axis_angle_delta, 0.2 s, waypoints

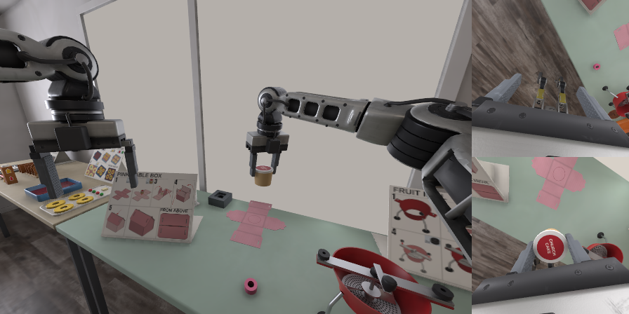R 546 -277 375, 17 -1 -98, -6 -100 0, 59. L 486 115 417, 0 0 -100, 0 -100 0, 110. Base. Camera 128 -32 553, 90 -34 -27, -35 -94 0

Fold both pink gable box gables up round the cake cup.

right gripper: 5.5
left position: 0.0 0.0 0.0; rotation: 0.04 -1.00 -0.04 0.1
base: 4.9 -0.3 -7.0
